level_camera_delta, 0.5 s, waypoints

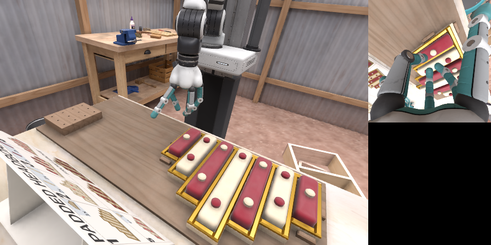R 24 301 554, 0 100 -1, 84 0 -54, 23, tips 0 -20 146, 108 -35 134, 12 16 147, -12 16 146, -109 -36 133. Base. Camera 474, 5 54 84, 100 -9 0

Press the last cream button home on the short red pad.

R415479564501500500543t500477500i506498494m513519500r487519500l496499496 B500500500
